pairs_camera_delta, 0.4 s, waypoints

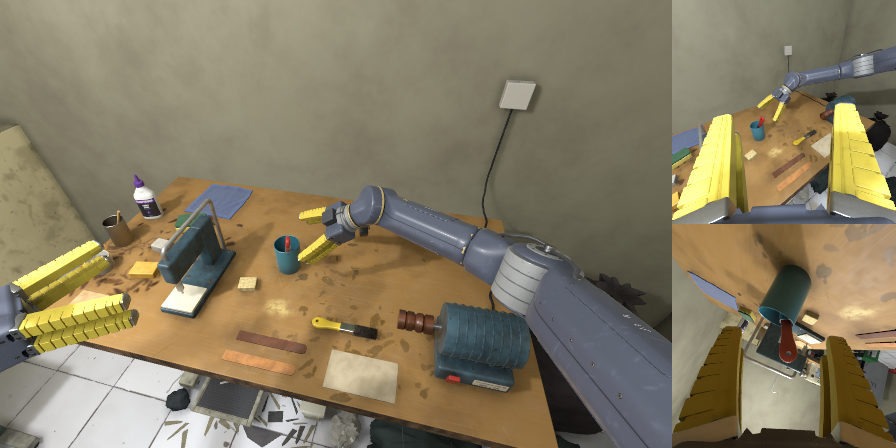R -85 41 870, -75 35 56, 3 87 -50, 97. L -303 74 450, 74 -39 55, 68 44 -59, 110. Camera 744, 0 -76 -65

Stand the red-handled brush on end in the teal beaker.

R: position x=+67 y=-32 z=-49 rotation rx=-0.2 ry=-0.4 rz=-0.1 grip=+13 | L: position x=+0 y=+0 z=+0
